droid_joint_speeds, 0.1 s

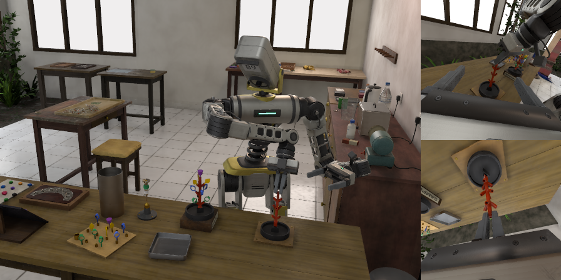R joints 96 8 -104 113 -113 99 134, 397 -23 992, 47 -27 -84, 49 87 0, 8. L joints -4 19 13 116 -80 80 -63, 380 145 1016, 29 -95 -9, -96 -30 0, 110. Torso joints 459. Base. Camera 1675 -481 1649, -93 14 -33, 14 99 2

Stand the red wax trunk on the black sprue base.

[-0.11, -0.03, -0.11, -0.05, -0.13, -0.07, 0.03, 0.95, 0.00, 0.00, 0.00, -0.01, 0.00, 0.00, 0.00, 0.00, 0.000, 0.000, 0.000, 0.00]
